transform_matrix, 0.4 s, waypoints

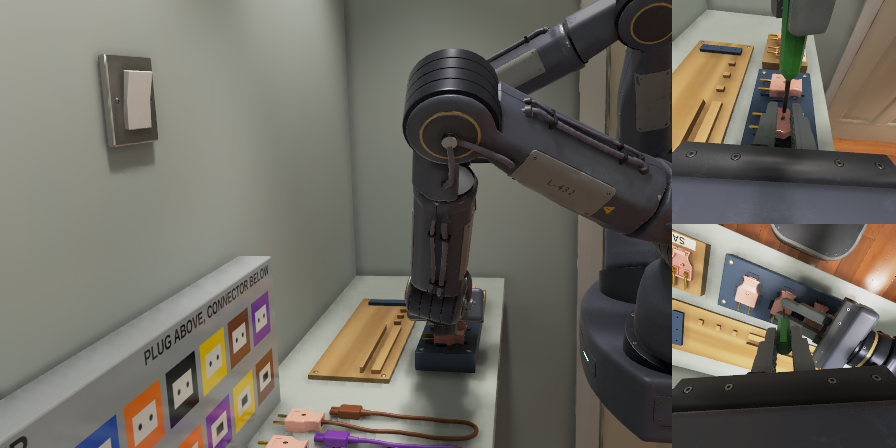R 378 -64 161, 0 0 -100, -44 90 0, 15. L 378 -60 61, 1 -92 -39, -100 -1 0, 14. Base. Camera 269 1054 417, 25 -95 -18, -97 -25 -5
right matrix: -0.898 -0.441 -0.002 0.378 -0.441 0.898 0.002 -0.064 0.000 0.003 -1.000 0.161; gripper: 0.015
left matrix: 0.005 -1.000 0.006 0.378 -0.395 -0.008 -0.919 -0.060 0.919 0.002 -0.395 0.061; gripper: 0.014
base: 0.000 0.000 0.000

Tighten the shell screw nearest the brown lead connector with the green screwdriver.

right matrix: -0.829 -0.559 0.005 0.378 -0.559 0.829 0.001 -0.064 -0.004 -0.002 -1.000 0.168; gripper: 0.000
left matrix: -0.001 -1.000 0.003 0.378 -0.394 -0.003 -0.919 -0.057 0.919 -0.002 -0.394 0.066; gripper: 0.036
